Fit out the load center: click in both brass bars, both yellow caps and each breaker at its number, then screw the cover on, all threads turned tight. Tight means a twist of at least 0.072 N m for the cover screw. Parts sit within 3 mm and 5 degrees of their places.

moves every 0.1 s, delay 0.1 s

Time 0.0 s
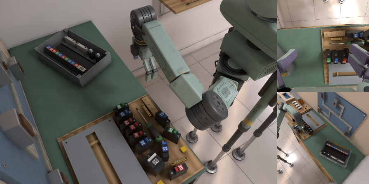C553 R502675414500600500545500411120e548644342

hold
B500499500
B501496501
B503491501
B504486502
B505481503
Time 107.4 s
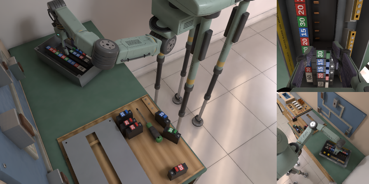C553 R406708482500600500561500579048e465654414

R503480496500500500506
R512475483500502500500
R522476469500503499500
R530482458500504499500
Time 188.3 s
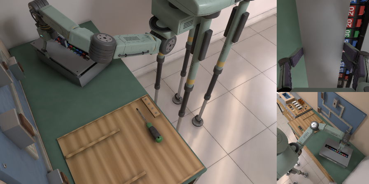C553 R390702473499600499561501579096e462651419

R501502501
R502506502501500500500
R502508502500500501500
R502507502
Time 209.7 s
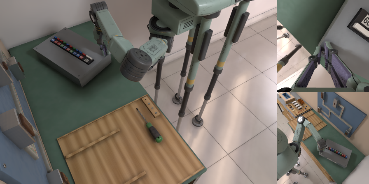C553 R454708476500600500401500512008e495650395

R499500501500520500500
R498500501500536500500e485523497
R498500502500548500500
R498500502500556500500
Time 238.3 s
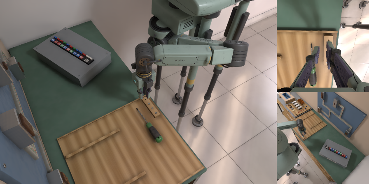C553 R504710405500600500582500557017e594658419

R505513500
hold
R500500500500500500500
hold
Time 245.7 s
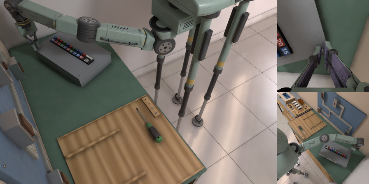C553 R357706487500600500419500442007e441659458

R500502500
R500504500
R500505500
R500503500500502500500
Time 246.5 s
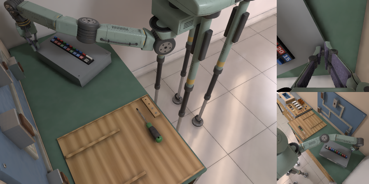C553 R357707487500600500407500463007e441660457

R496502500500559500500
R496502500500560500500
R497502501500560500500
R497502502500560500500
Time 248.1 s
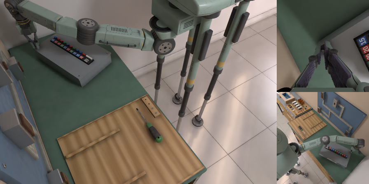C553 R356707490500600500599500511007e440664459

R503501500500559499500
R503501499500559499500
R502501498500558500500
R502501498500559500500
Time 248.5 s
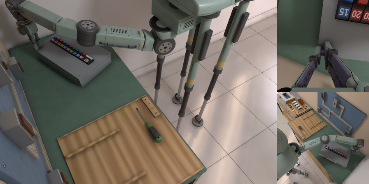C553 R357707489500600500581500442007e440664458

R501501497500559500500
R501501497500557500500
R500501497500549500500
R500501498500539500500
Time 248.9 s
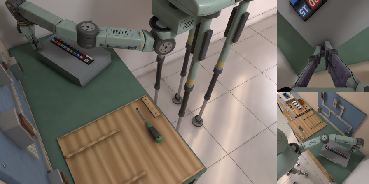C553 R358708488500600500507500400007e440665455

R500500499499522500500
R500500499499509500500
hold
R500500500500500500500
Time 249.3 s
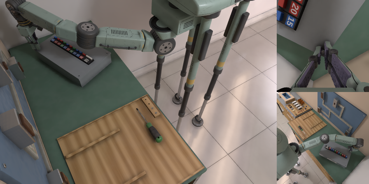C553 R358708488500600500487500401007e440665455

R500500500500499500510
R500500500500499500508
R500501500500500500500
hold
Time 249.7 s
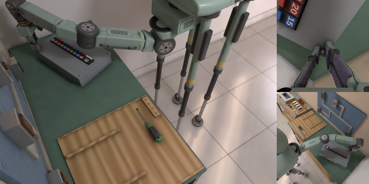C553 R358708488500600500488500401015e440665455

R500500500500498500500
R500500501500486500500
R500500502500472500500
R499500503500458500500
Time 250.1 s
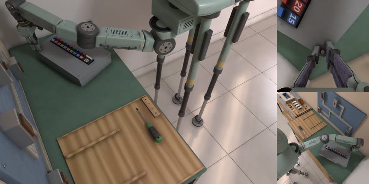C553 R358708488500600500500500400015e440665455

R499500502500447500500
R499500502500442500500
R498500502500441500500
R497500502500441500500
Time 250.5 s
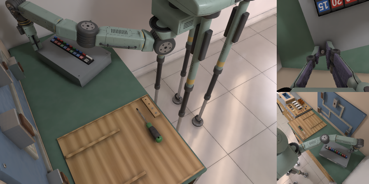C553 R357708489500600500567500426015e440664457

R497500502500440500500
R497500501500440500500
R497500500500442501500
R497500499500441501500
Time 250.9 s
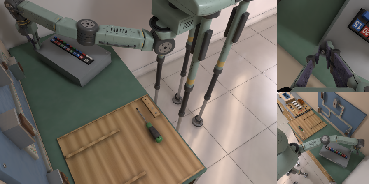C553 R356708490500600500600500501015e439664460

R497500499500442500500
R497500499500440500500
R498500499500440500500
R499499497500442500500
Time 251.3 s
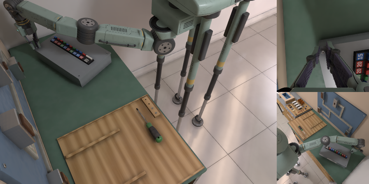C553 R355708489500600500559500581015e439664462

R499499496500440500500
R499500496500440500500
R500501497500441500500
R501500497500441500500
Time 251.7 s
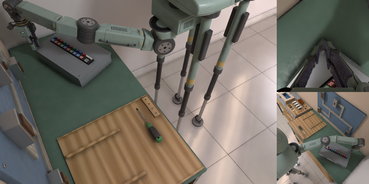C553 R355708488500600500489500599015e439664462

R502500497500442500500
R502500497500440500500
R502500498500441500500
R503500499500442500500
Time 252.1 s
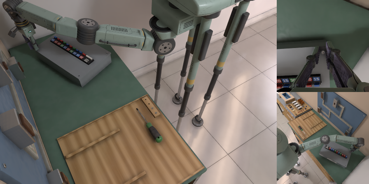C553 R355708487500600500419500559015e440663459

R503500499500442500500
R503500500500441500500
R503500501500441500500
R503500501500451500500e502493498
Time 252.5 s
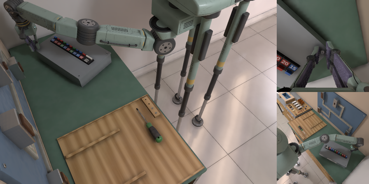C553 R357708487500600500402500480015e441662457

R502500500500461500485
R501500500500477500500
hold
hold
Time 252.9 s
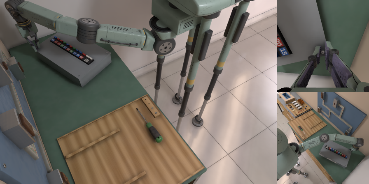C553 R357708487500600500421500438009e441659456

hold
R499500500500500500500
hold
hold
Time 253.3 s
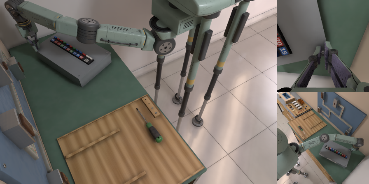C553 R357708487500600500421500438007e441660457

R499500500500502500500
R499500500500514500500
R498500499500528500500
R497500499500543500500
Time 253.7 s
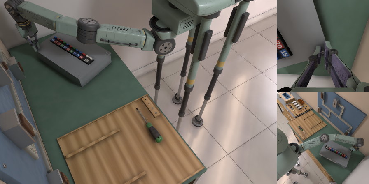C553 R357708487500600500414500448007e441660457

R497500499500553500500
R497500500500558500500
R497500501500559500500
R497500501500560500500
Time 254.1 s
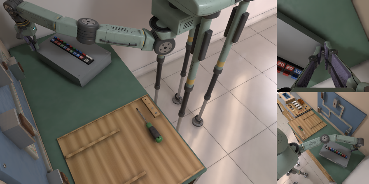C553 R356708487500600500402500520007e441661458

R497500502500559500500
R498500502500560500500
R498500503500559500500
R499500503500560500500
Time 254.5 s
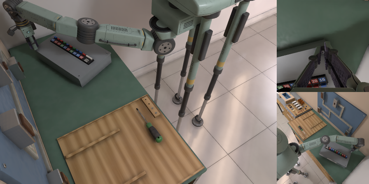C553 R355708487500600500449500586007e440663460

R499500503500559500500
R500500503500559500500
R501500503500558500500
R501500502500559499500
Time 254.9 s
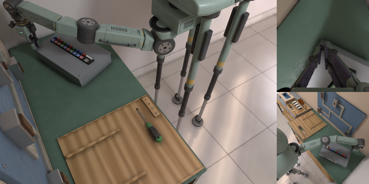C553 R355708489500600500530500596007e439664461

R502500502500559499500
R502500502500559500500
R503500501500558500500
R503500500500559500500
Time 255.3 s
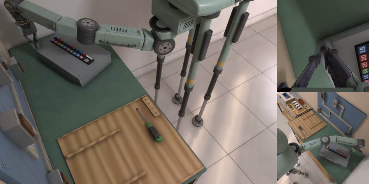C553 R356708490500600500591500542007e439664461

R503500500500560500500
R503500499500558500500
R503500498500559499500
R502500498500559499500
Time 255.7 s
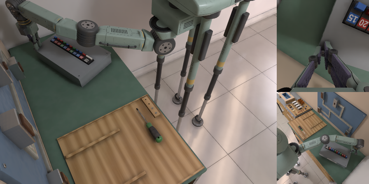C553 R357708490500600500592500461007e440664458

R502500497500559500500
R501500497500559500500
R501500497500558500500
R500500497500550500500
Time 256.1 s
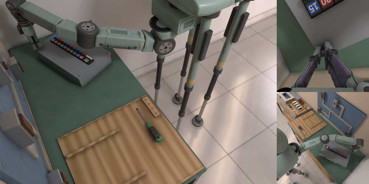C553 R358708489500600500532500405007e440665456

R500500498500538500500
R499500498500522500500
R499500499500508500500
hold
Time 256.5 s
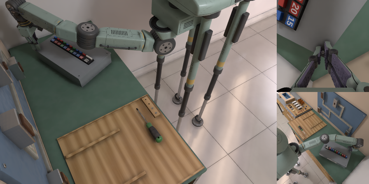C553 R358708488500600500487500401007e440665455

hold
R499500500500499500510
R499500500500499500508
hold
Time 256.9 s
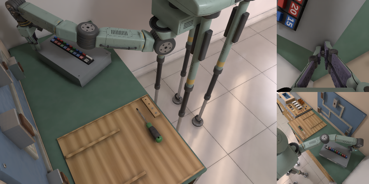C553 R358708488500600500487501401009e440665455

hold
R500500500500498501500
R500499501500487500500
R500499502500472500500
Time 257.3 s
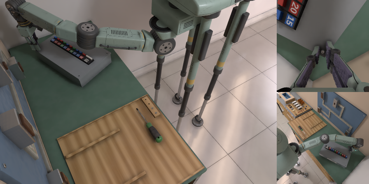C553 R358708488500600500490500401015e440665455

R500499503500457500500
R500500502500448500500
R499500502500443500500
R498500503500441500500
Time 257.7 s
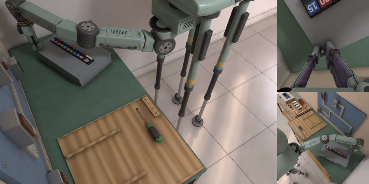C553 R358708489500600500551500414015e440665456

R497500502500441500500
R497500502500441500500
R497500501500442500500
R497500500500440500500
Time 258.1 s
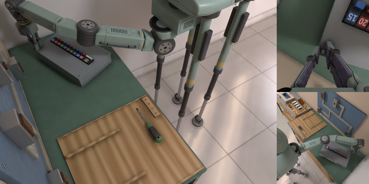C553 R356708490500600500598500479015e440664459

R497500499500440500500
R497500499500441500500
R498500499500442500500
R498500498500442500500
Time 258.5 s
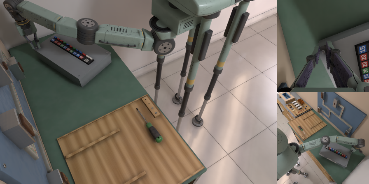C553 R355708489500600500581500559015e439664461

R498500497500441500500
R499500497500441500500
R500500497499440500500
R500500497499441500500
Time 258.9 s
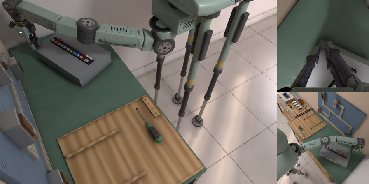C553 R355708488500600500510500599015e439664462

R501500497500442500500
R501500497500440501500
R502500497500441501500
R502500498500442500500
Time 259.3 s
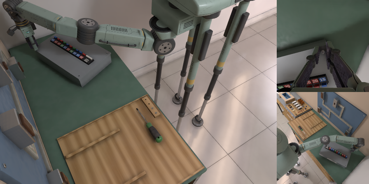C553 R355708487500600500433500574015e440663460

R503500499500441500500
R503500499500441500500
R504500500500440500500e503493495
R503500500500443500500
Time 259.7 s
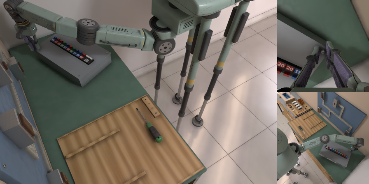C553 R356708487500600500400500501015e440662458

R502500501500450500500
R502500501501461500485
R501500501501478500500
R501500500500491500500
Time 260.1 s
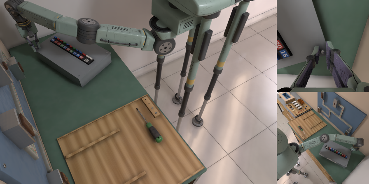C553 R357708487500600500420500440012e441660456

hold
hold
hold
hold
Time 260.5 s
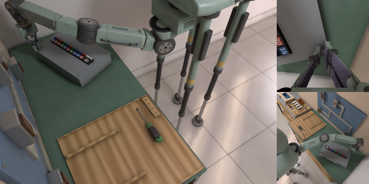C553 R357708487500600500421500438008e441660456

hold
R500500499500502500500
R499500499500514500500
R498500499500528500500
